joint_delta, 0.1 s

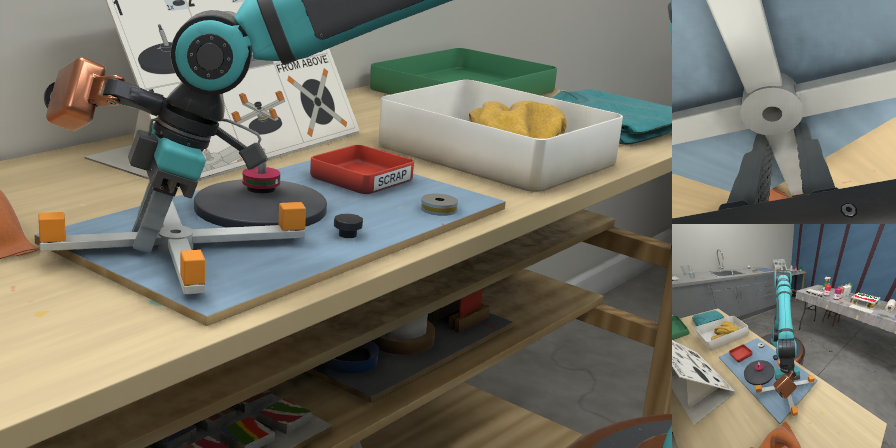R joints -12 11 102 5 47 -14, 800 174 29, 32 13 -94, -39 92 0, 21. Camera 456 1260 466, 11 -93 -34, -99 -13 5

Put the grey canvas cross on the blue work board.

R500500500500500500516
